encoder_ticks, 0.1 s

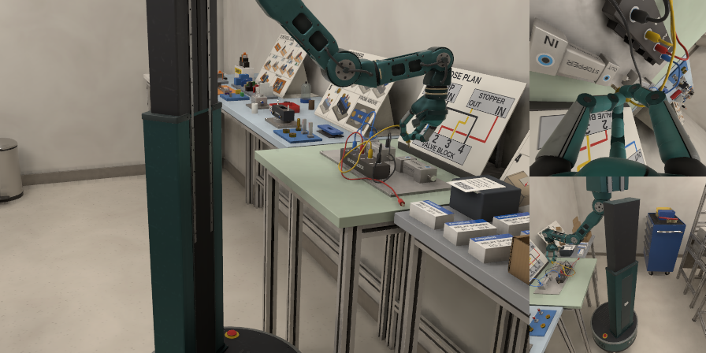R joints -35 37 65 -5 -101 -107, 431 326 111, -45 35 -82, -63 52 57, 2, tips 0 4 145, 10 6 152, -11 6 151. Torso joints 791. Base. Camera 760 -1366 535, -40 86 -31, 91 43 1
1655,2466,2787,1989,902,827,2,0,4,145,10,6,152,-11,6,151,791,0,0,2048

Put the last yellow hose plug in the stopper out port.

1694,2491,2667,2082,978,819,37,0,20,132,-27,-15,117,25,-15,118,791,0,0,2048
